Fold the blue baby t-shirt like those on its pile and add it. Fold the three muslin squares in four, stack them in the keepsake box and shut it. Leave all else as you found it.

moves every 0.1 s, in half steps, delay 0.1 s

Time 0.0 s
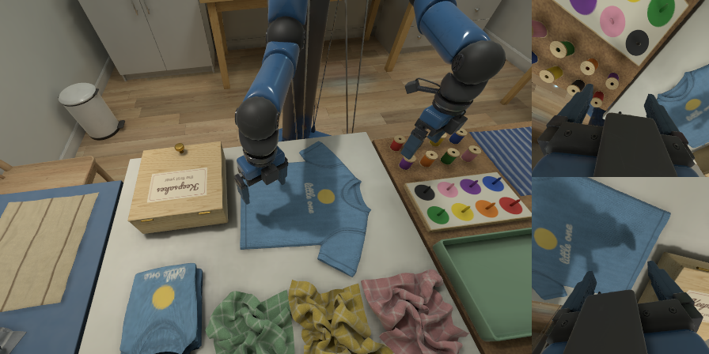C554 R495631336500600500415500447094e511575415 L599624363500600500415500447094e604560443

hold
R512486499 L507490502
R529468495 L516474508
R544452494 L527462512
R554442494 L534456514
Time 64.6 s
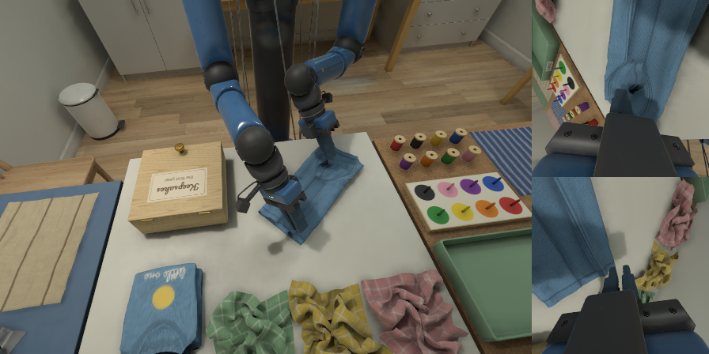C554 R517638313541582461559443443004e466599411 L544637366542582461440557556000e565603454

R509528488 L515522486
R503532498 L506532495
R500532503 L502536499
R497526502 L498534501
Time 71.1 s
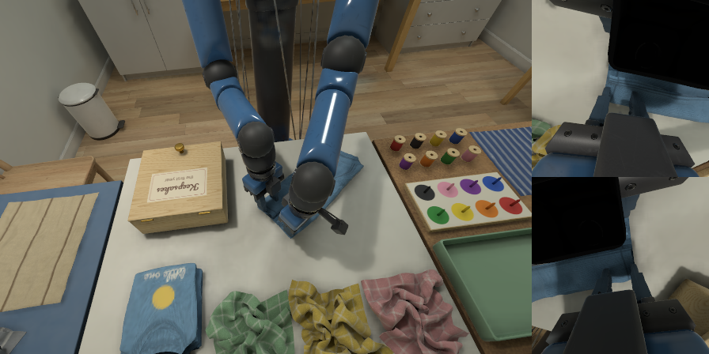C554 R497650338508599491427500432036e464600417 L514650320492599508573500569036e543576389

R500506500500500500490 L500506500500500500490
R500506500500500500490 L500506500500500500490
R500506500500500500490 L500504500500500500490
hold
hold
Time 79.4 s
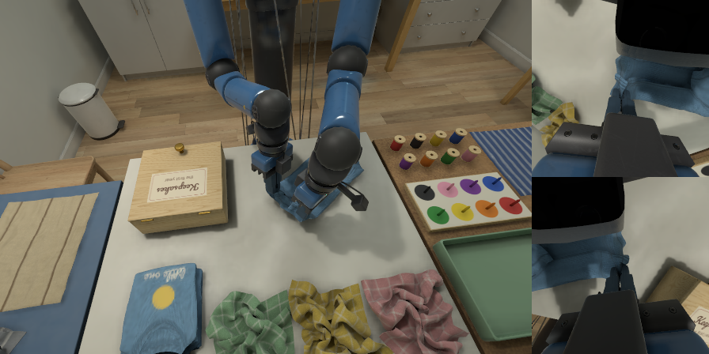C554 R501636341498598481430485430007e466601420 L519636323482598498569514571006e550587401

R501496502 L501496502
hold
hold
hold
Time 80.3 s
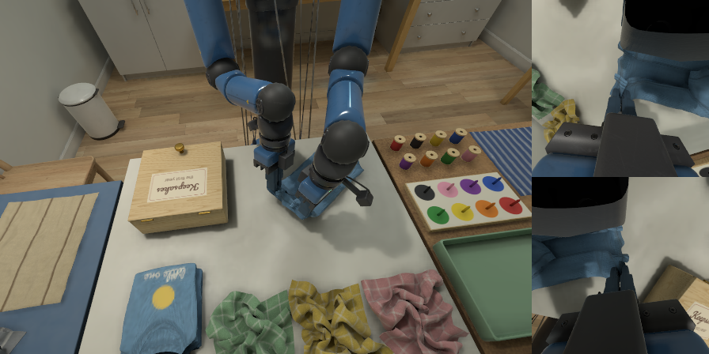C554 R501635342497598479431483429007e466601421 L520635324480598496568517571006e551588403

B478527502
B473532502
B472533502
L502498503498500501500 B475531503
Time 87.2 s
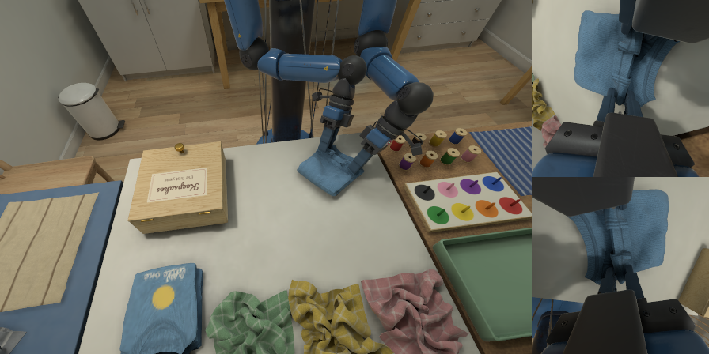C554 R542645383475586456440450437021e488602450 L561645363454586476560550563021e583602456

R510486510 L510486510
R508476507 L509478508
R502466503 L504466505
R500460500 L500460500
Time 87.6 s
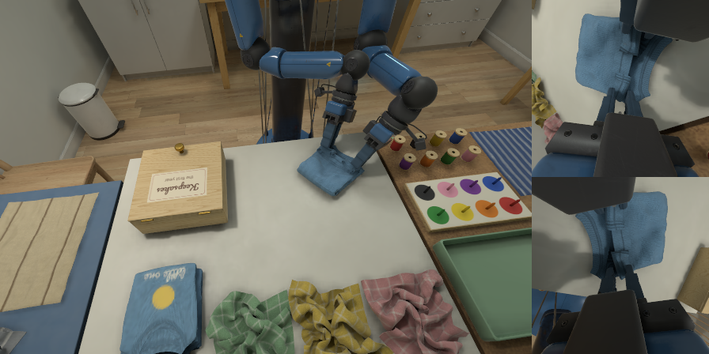C554 R544642385475586455440450437021e489602450 L562642365454586476560550563021e583602458

R500462500 L499462498
R495472494505502496505 L494472495505502496505
R487486487515504486500 L487486487513504485500
R478496474520504477510 L478496474520504477510
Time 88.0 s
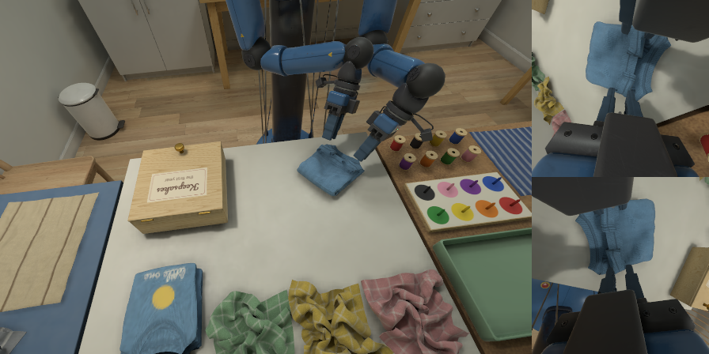C554 R544634384476587457440452437021e490602449 L562634365455586477561548563021e583602455

R466500463523504475500 L466498463522504473500
R460500455523504475505 L460498458522504473515
R462498456522504476500 L460498460521504474500
R464502462520504477500 L462502466519502475516
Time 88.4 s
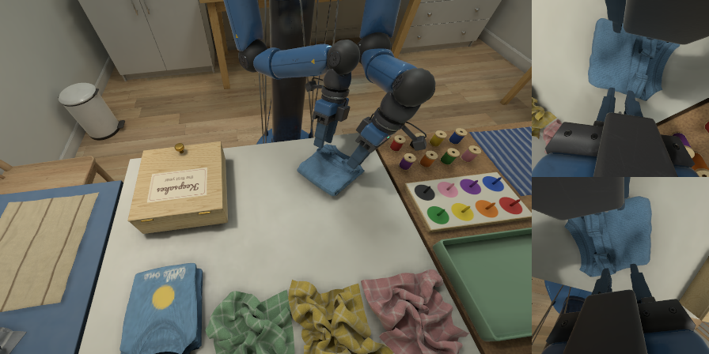C554 R537634377492596473431475432036e487602446 L556634357472596493570525567021e579597438

R467508470519502478500 L464510472519500478500
R468518474517500479503 L465518477520500480509
R471526475518500481500 L464524480518500481500
R473528478518500481500 L468528481517500479500
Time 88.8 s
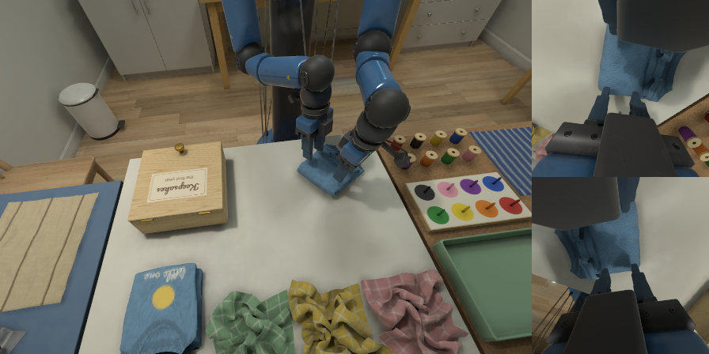C554 R530636369508599488427497431039e485601442 L547636351489599509573502569038e571588423

R477526480518500481500 L475526484517500479500
R485518487513500485500 L483518491513500485500
R494506495507500492500
L498500501502500499503
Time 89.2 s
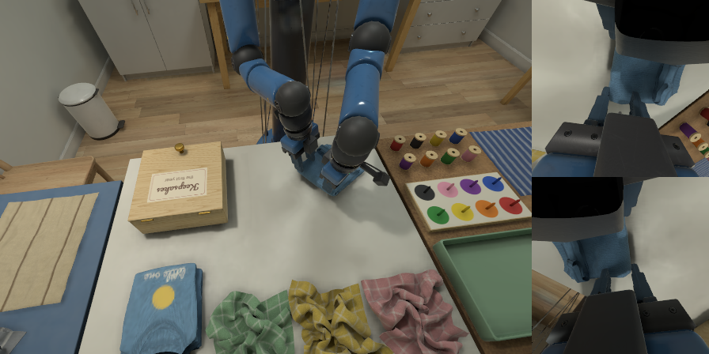C554 R525641365521598500428515432039e483601437 L542641347502598520572485568038e563578411

hold
hold
hold
L500500500500500500503
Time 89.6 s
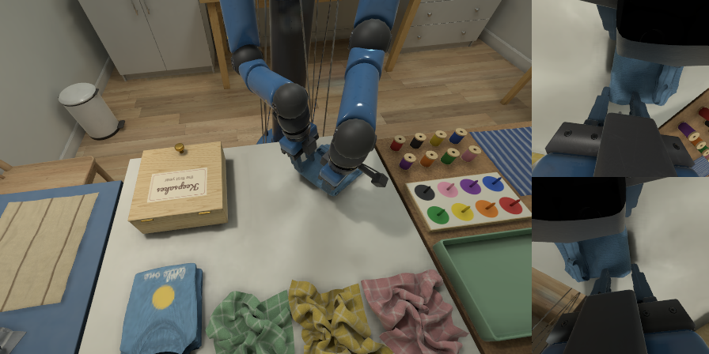C554 R525641365522597502429518432039e483601437 L541641347503597522572482568038e563577410

L500500500
hold
hold
hold
hold
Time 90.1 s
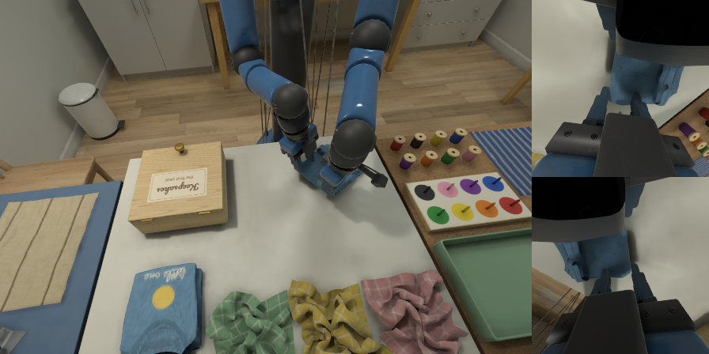C554 R524641365522597502429517432039e483601437 L541642347503597522572482568041e563577410

R515500513497498502488 L516498511496498505485
R529498525493498508475 L531498524493498508472
R540496535492498509500 L542498536493498508500
R542494538493496508468 L546494538493496508487
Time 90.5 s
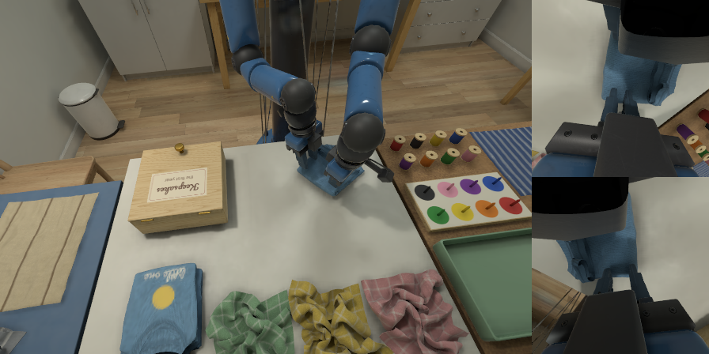C554 R529641368519598499429513431025e484601439 L546641350499598519571487569013e566582415

R534496532493496508500 L539496531493496508500
R524498522493498508500 L527500522492498506500
R513506510 L514508512
R505516504 L504516505
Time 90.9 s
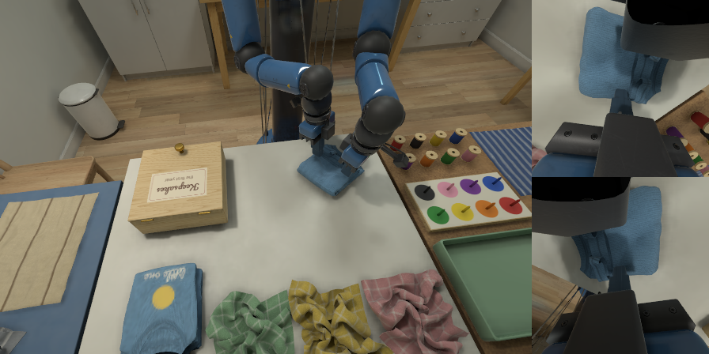C554 R536641375513599494430505429000e485602443 L553641357494599513570495571000e573591426

R501526502 L501524502
R501530502 L501530502
R501528502 L501530502
R501522502 L501524502
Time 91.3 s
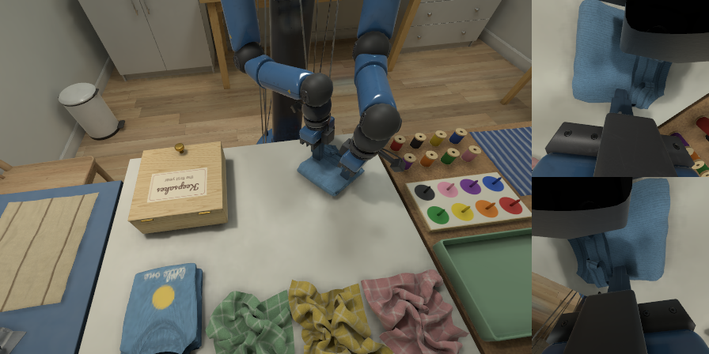C554 R536647375513599494430505429000e484602444 L553647357494599513570495571000e573591427

R501514502 L501512502
hold
hold
hold
hold
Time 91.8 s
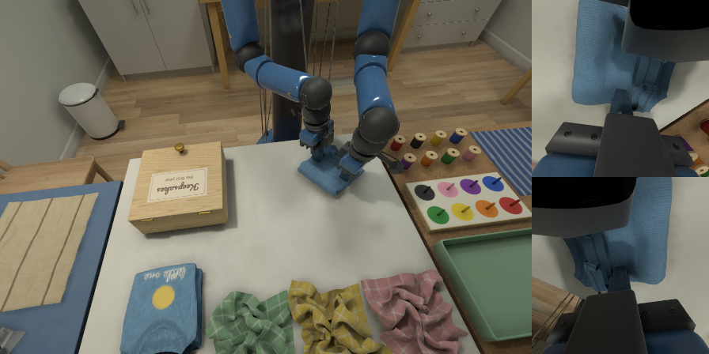C554 R536649375514599494430505429000e484602444 L553648357494599513570495571000e573591427

R504502505500500500512 L505504506501500502512
R507502510500500500524 L510504510503500500524
R510502510502500499500 L511502511
R510502510502500499532 L511502511502498499536
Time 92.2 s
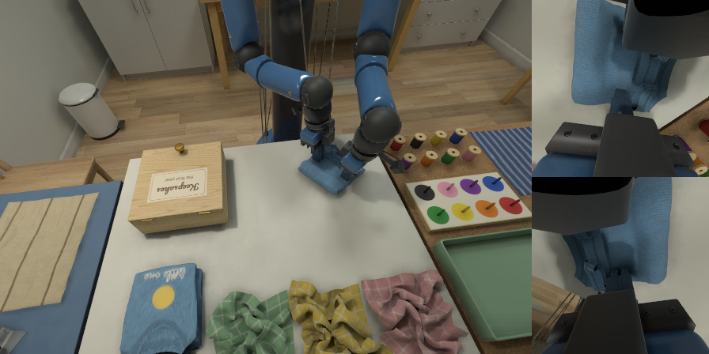C554 R537649376514599494430505429011e484602445 L555648358494599514571495571006e574592428

R510502510 L510502510
R509502508502500499515 L510502510502500499521
R509502508 L510502510
R507502510 L509502508
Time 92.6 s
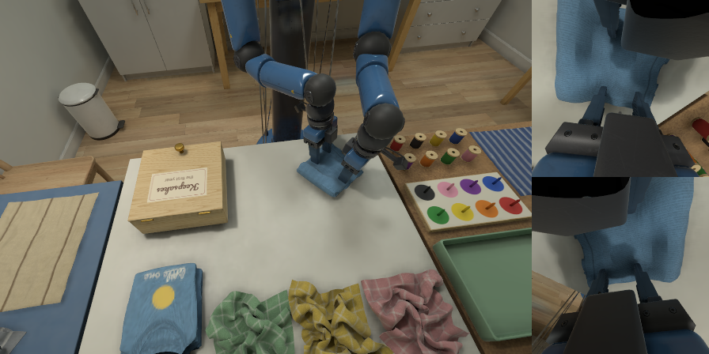C554 R539648378515599494430506429048e484602445 L557648360494599514570494571048e575593430

R506502508 L505504506
hold
L502502503
hold
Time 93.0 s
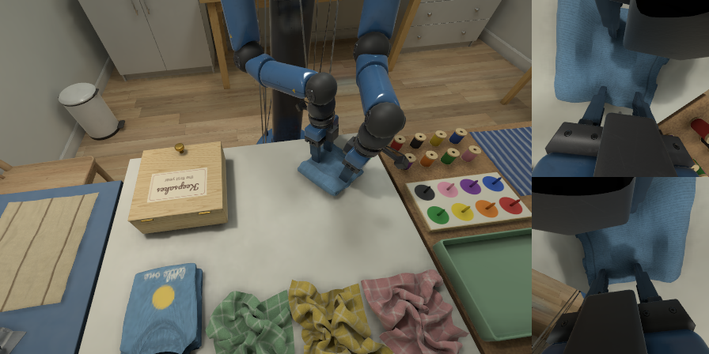C554 R540648379515599494430506429048e484602446 L558648361494599514570494571048e575594431

hold
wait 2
R499484498502500499497 L500486500502500499497
R496468498502500499508 L499470498
R495464496 L495464496
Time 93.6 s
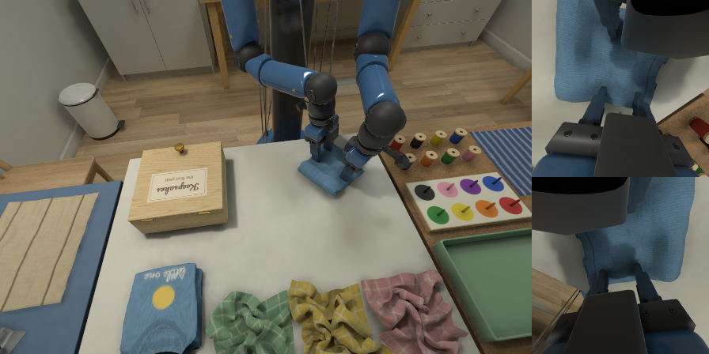C554 R540647379515599495430507429048e484602446 L558647361494599514570494571048e575594431

R494468495 L492468493
R487480487502500499500 L485482487502500496500
R477494477505502496497 L474494479504502495500
R466500468506502495500 L464498470505502496500
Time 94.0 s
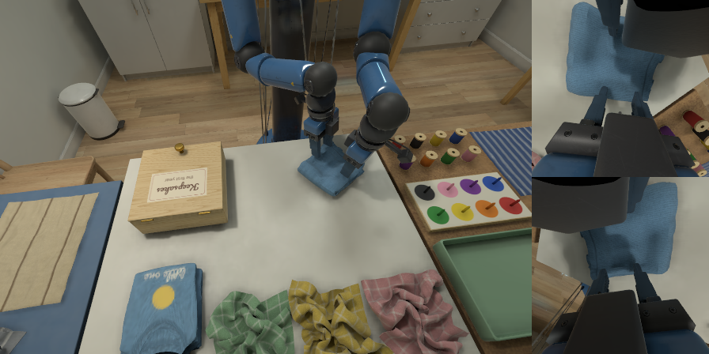C554 R538640378516599495430508429046e485602444 L556641360496599515570492571045e574592428

R458502462505502496496 L456500463506502495496
R454500460504502495500 L452500461505502494500
R456500463504502495500 L454498462504502495495
R467500473505502496500 L465498471505502496500
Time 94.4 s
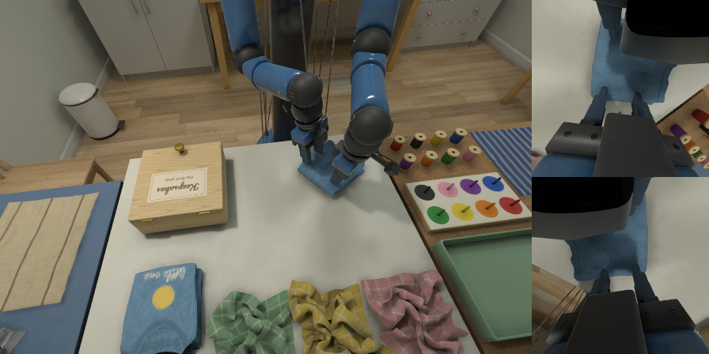C554 R530641370519598499429513431042e484601440 L547641352500598519571486569045e568584418

R478500481505502496500 L478500481503502498500
R490506490 L490508490502502499500
R498512497500502500497 L498512497
R500510500500500500497 L500508500
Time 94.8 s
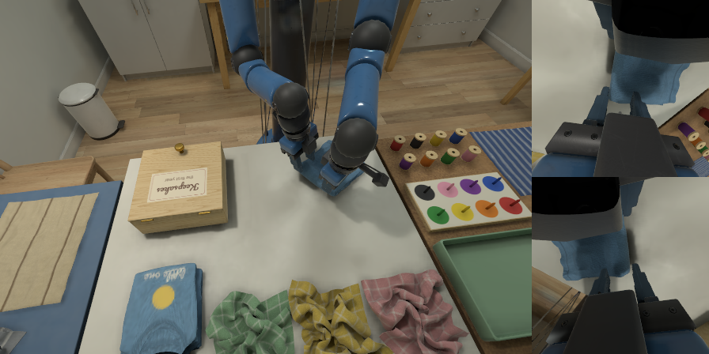C554 R524641365522597502429518432042e483601437 L541642347503597522572482568040e563577410

hold
hold
hold
hold
hold
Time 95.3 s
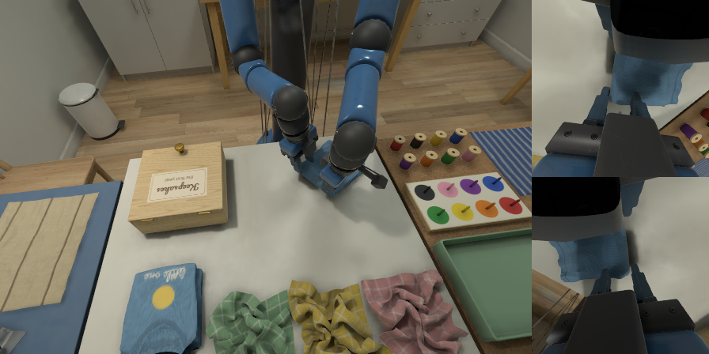C554 R524643365522597502429518432039e483601437 L541643347503597522572483568040e563577410

R502514499 L499514498
R502528499 L497528500
R500528500 L497528500
R500522500 L499522498
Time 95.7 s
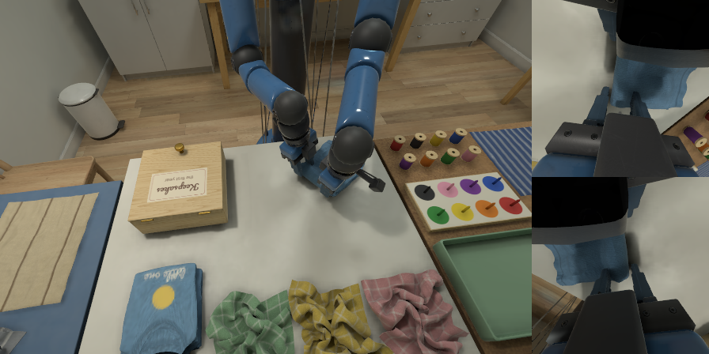C554 R525646365522598502429518432039e483601437 L541647347503597522572483567040e563576409

R500514500 L500514500
R500510500 L500508500
L500506500
hold
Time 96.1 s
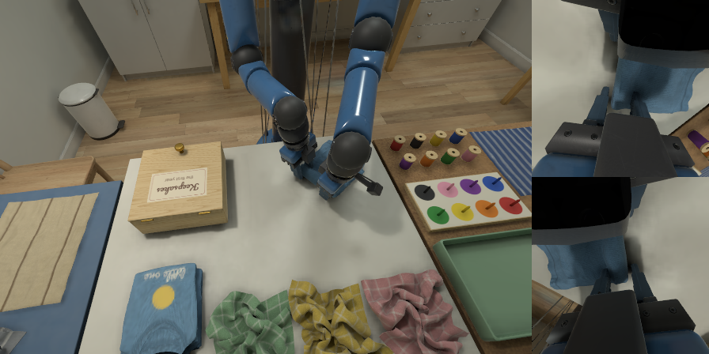C554 R525649365522597502429518432039e483601438 L541649347503597522572483567040e563575408

hold
R500502500500500500481 L500502500500500500480
hold
hold
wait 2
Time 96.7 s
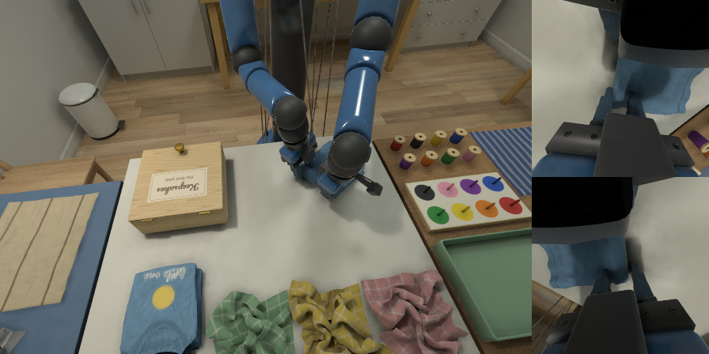C554 R525649365522597502429518432034e483601438 L541649347503597522572482568022e562575408

hold
R499502498498500501490 L500504500500500500490
R499502498498500501490 L500504500500500500490
R498504501500500500494 L500504503500500500494
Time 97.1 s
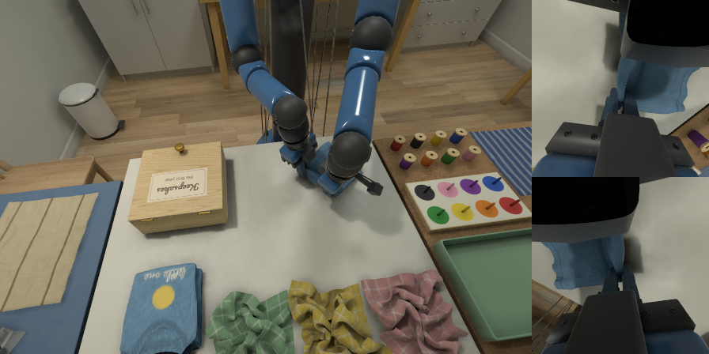C554 R525649365522597501429517432012e483601438 L541649347503598522572483568013e562574408

R500504500500500500494 L500504503500500500494
R497506500 L500506500500500500494
hold
hold
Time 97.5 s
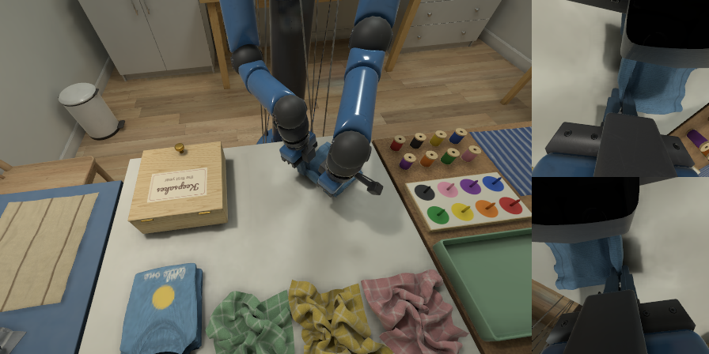C554 R525649365523597501429517432008e483601438 L541649347503598522572482568008e562575408

hold
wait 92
R500494500498500504500 L501494502496500505500
R501482502494500509500 L502482503493500508500
R504472505493500510500 L505474504492498509500
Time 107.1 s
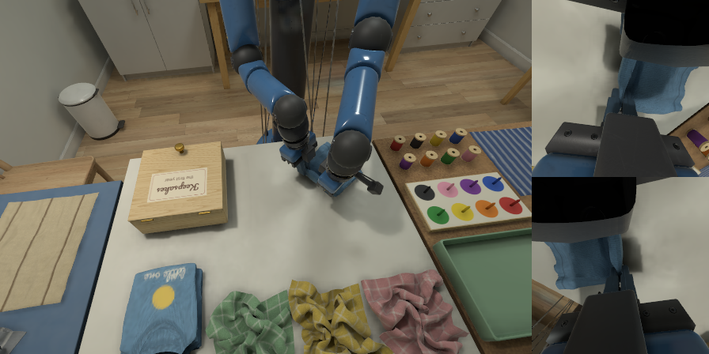C554 R525648365522598501429516432008e483601438 L541648347502598521572484568008e563576410

R506464505492500509500 L506466505492498509500
R505462504492500509500 L506462505492500509500
R501462502490498510500 L505460504490498510500
R500460497489494511500 L506460501489494511500
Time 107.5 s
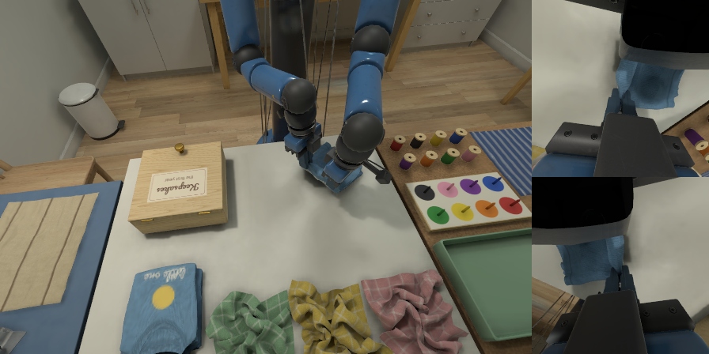C554 R526641365515599495428507431008e484601439 L542641348495599515572493569008e567583416

R500460493487490513500 L505462496487490513500
R500460487485488514500 L507460492485488514500
R501458482485488514500 L507458490485488514500
R499458476485488514500 L506458485485488514500
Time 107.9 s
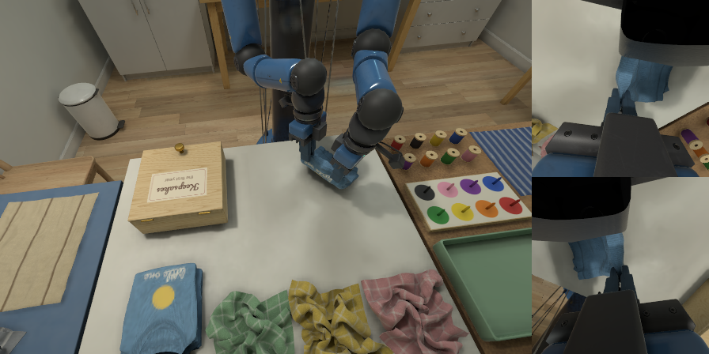C554 R526633364507599487432495427008e486601439 L543633347487599505568505573007e570587422

R498458471484488515500 L507458480484488512500
R499458468483488513500 L506460478484488512500
R497456467484486512500 L506458478485486514500
R495456461487482510500 L503456475486482511500
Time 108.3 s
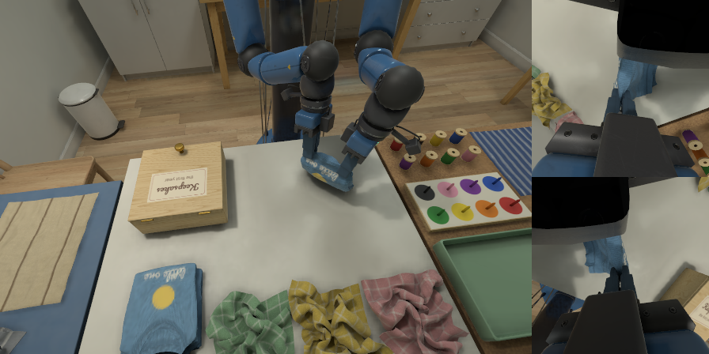C554 R526623358498596473441477422008e489600435 L545623343476597490559522577007e573589424

R493454455488478507500 L500454470488478507500
R489452446488476507500 L496452462489474506500
R487452437486474505500 L496452455488474504500
R487454430488474504500 L495454451488474504500
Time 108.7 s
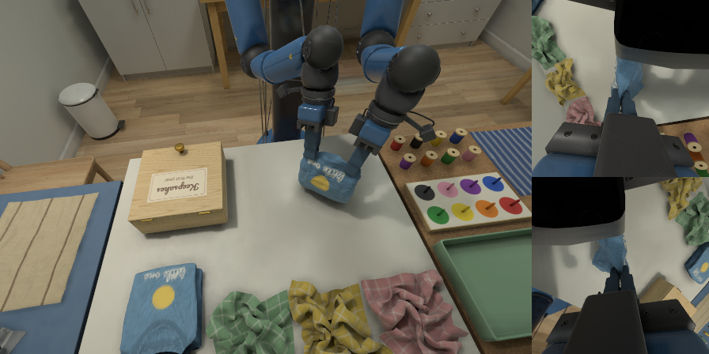C554 R524613348497593464456466417007e491597429 L545613336473593477544534583007e574589423

R485456428489474506500 L494456449489476506500
R485460428488474507500 L496462448488476507500
R487468430488476504500 L496466448488476504500
R488472429491478502500 L494472449491478502500
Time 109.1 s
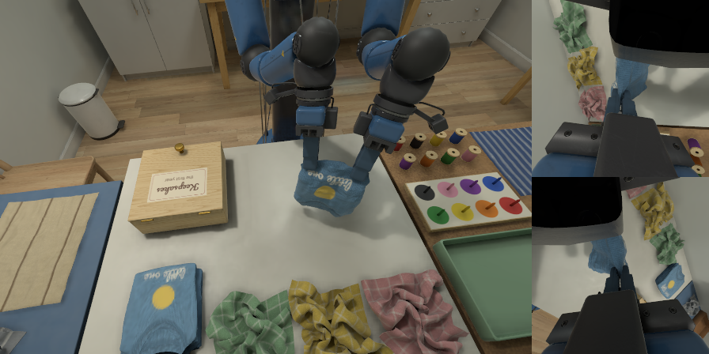C554 R521603332502590456474458413007e492593420 L544604325475590464527543587007e572585418

R490474427494480502500 L494476446496480501500
R490478424496482501500 L493478442496480501500
R490480422497482500500 L493478438496480501500
R492480420497482500500 L493480438497482500500
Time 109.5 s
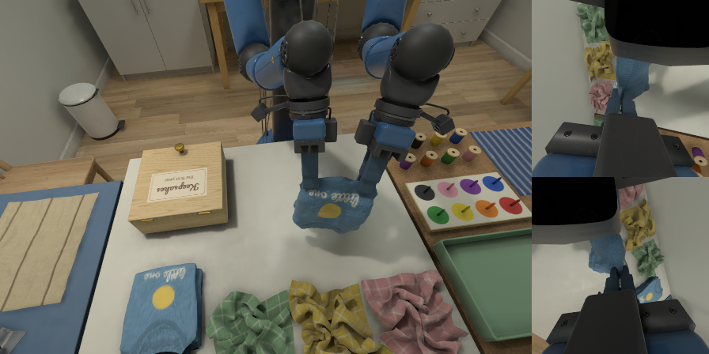C554 R519598318507588453487454412007e492587409 L543599315479588457514546588007e569579410

R492482423496482501500 L492482440497482500500
R492484430496482501500 L492484446496482501500
R494486436497482500500 L492486450496482501500
R496486445496482498500 L496488458497482500500
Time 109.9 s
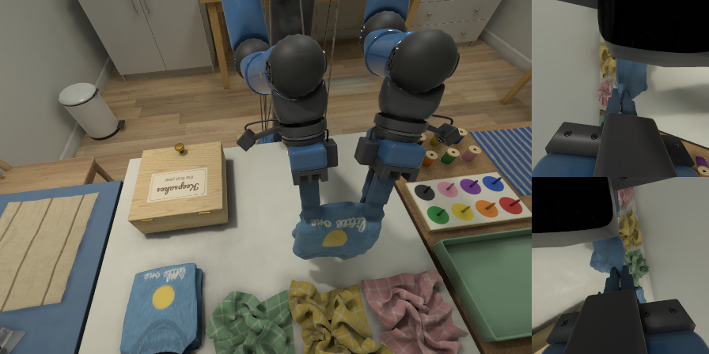C554 R517594299514587452501452412007e491578397 L541594300486587452500549587007e566569402

R496490458496484498500 L496490468497482500500
R497494477497490500500 L498494484
R498496494498496501500 L499496496498496501500
hold
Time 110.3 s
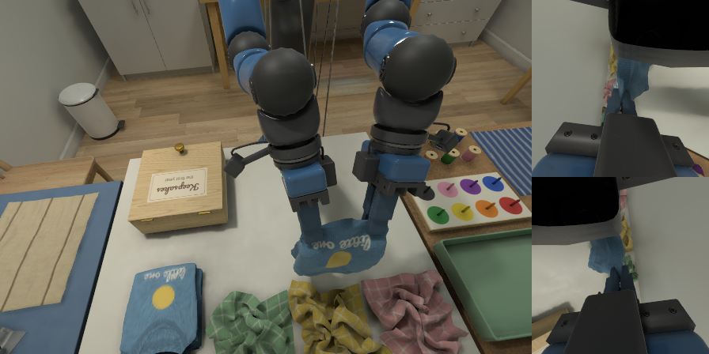C554 R516592289520586453510450414007e489572390 L540593292492586449490550586007e564562397

hold
R501500502
hold
hold
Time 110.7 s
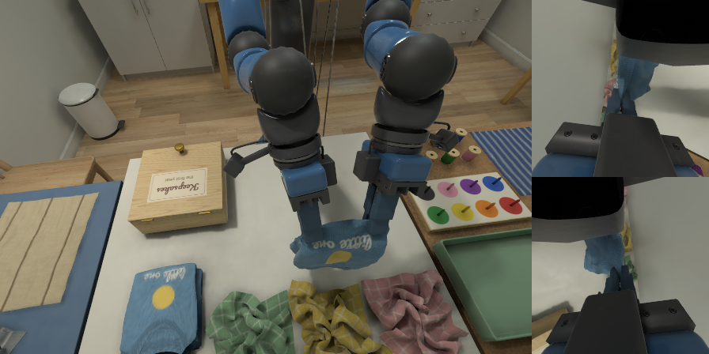C554 R516592289520586452510450414007e489572390 L540592292492586449490550586007e564562397

hold
hold
hold
hold
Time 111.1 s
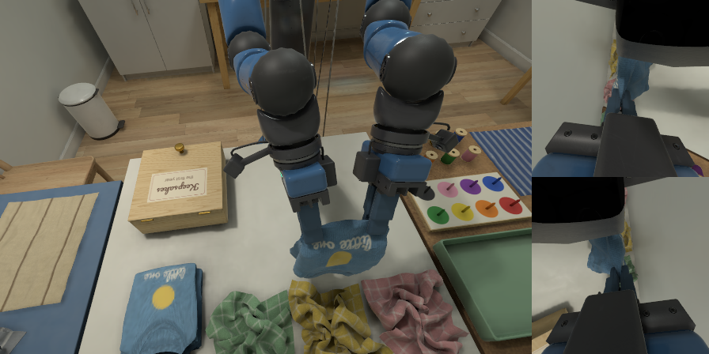C554 R516592289520586452510450414007e489572390 L540592292492586449490550586007e564562397

hold
hold
hold
hold
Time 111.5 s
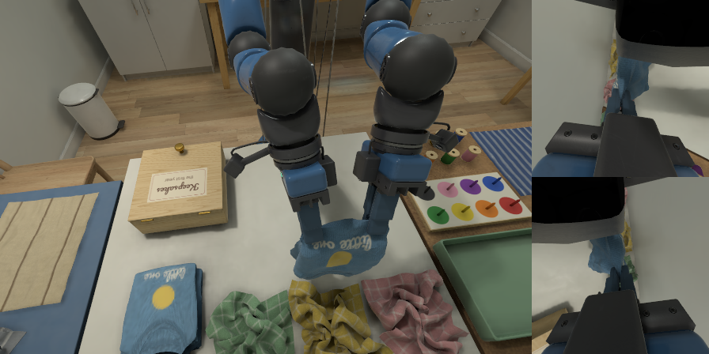C554 R516592289520586452510450414007e489572390 L540592292492586449490550586007e564562397

hold
hold
hold
hold
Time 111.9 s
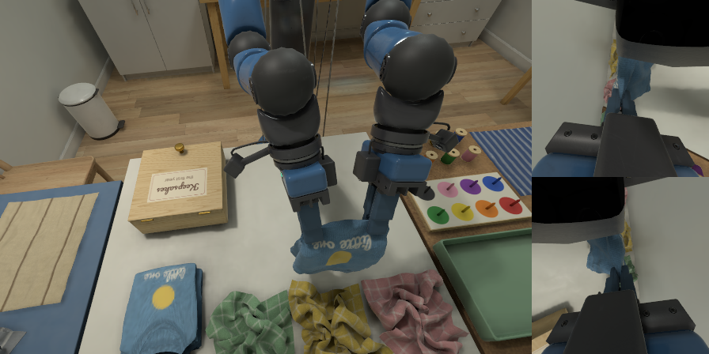C554 R516592289520586452510450414007e489572390 L540592292492586449490550586007e564562397

hold
hold
hold
hold
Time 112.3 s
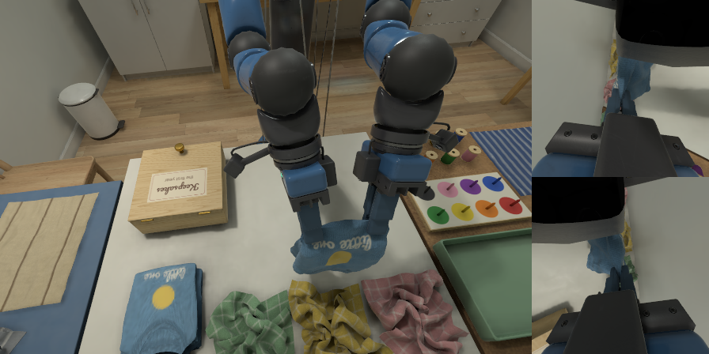C554 R516592289520586452510450414007e489572390 L540592292492586449490550586007e564562397

hold
hold
hold
hold
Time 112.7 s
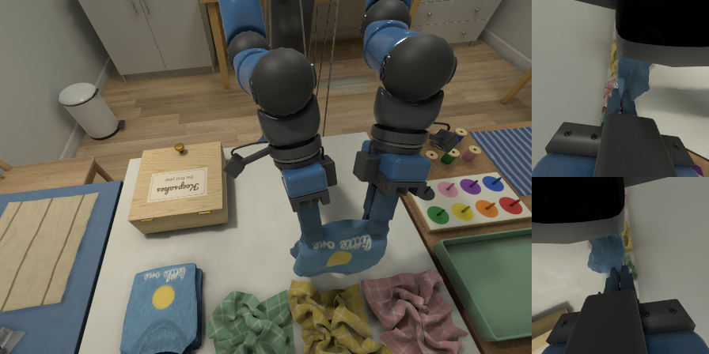C554 R516592289520586452510450414007e489572390 L540592292492586449490550586007e564562397

hold
hold
hold
hold
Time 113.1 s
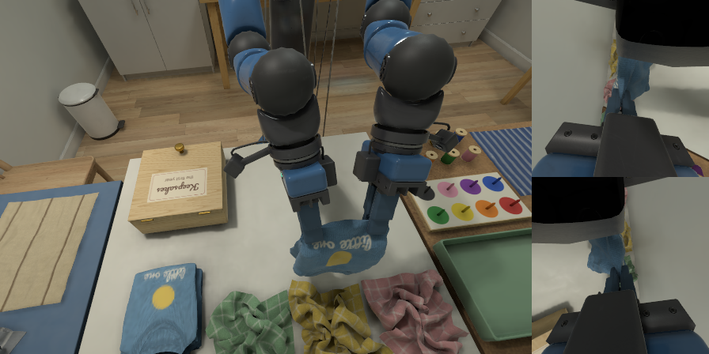C554 R516592289520586452510450414007e489572390 L540592292492586449490550586007e564562397

hold
hold
hold
hold
